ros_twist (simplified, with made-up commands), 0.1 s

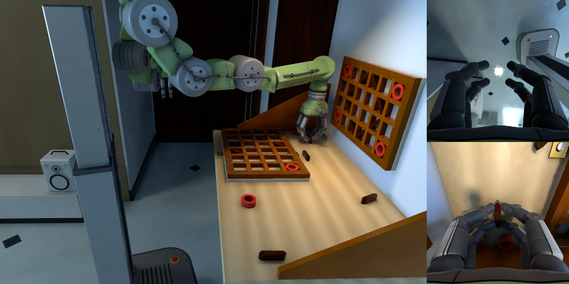R 654 -123 22, -1 0 -100, -98 21 1, 7, tips 19 -12 146, 18 12 146, -18 11 146, -18 -12 146. L 205 481 57, 1 0 -100, -18 -98 0, 30, tips 18 23 147, 18 -23 147, -18 -23 147, -18 23 147. Base. Camera 20 -927 445, 27 86 -43, 96 -29 1

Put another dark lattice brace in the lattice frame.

right_twist: {linear: {x: -0.063, y: 0.009, z: 0.089}, angular: {x: -0.01, y: 0.02, z: -0.17}}
right_gripper: {position: 0.000}
right_thumb: {thumb_x: 0.000, thumb_y: 0.000, thumb_z: 0.000}
right_index: {index_x: 0.000, index_y: 0.000, index_z: 0.000}
right_middle: {middle_x: 0.000, middle_y: 0.000, middle_z: 0.000}
right_ring: {ring_x: 0.000, ring_y: 0.000, ring_z: 0.000}
left_twist: {linear: {x: 0.000, y: 0.000, z: 0.000}, angular: {x: 0.00, y: 0.00, z: 0.00}}
left_gripper: {position: 0.030}
left_thumb: {thumb_x: 0.000, thumb_y: 0.000, thumb_z: 0.000}
left_index: {index_x: 0.000, index_y: 0.000, index_z: 0.000}
left_middle: {middle_x: 0.000, middle_y: 0.000, middle_z: 0.000}
left_ring: {ring_x: 0.000, ring_y: 0.000, ring_z: 0.000}
cmd_vel: {linear: {x: 0.000, y: 0.000}, angular: {z: 0.00}}
